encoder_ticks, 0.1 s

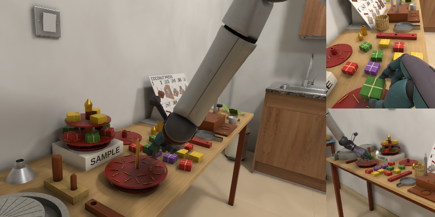R joints -1 60 2 92 62 -37 25, 697 -71 88, 67 11 -74, 17 -99 1, 24, tips 15 19 124, 14 71 125, 6 45 63, -10 42 56, -22 41 51. Torso joints 729. Base. Camera 221 415 395, 66 -71 -25, -72 -69 7
2041,2730,2069,3096,2755,1622,2332,24,15,19,124,14,71,125,6,45,63,-10,42,56,-22,41,51,729,0,0,2048

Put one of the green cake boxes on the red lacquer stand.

2044,2738,2071,3096,2731,1622,2351,8,16,31,123,16,59,123,6,45,63,-11,42,56,-21,41,51,729,0,0,2048
